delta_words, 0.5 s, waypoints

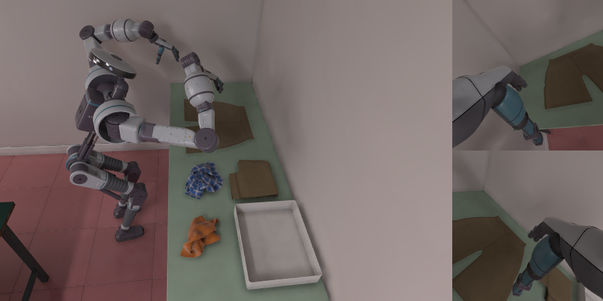R -48 979 1548, 0 100 0, 91 0 42, 119, tips 21 -14 152, 30 130 154, 6 130 155. L -351 998 1948, 0 100 0, -91 0 -42, 119, tips 21 14 152, 30 -130 154, 6 -130 154. Base. Camera 1371, 4 69 73, 100 -6 0

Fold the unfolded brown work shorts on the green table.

R up 1 tipaway 0 L left 1 tipaway 0 B504506500
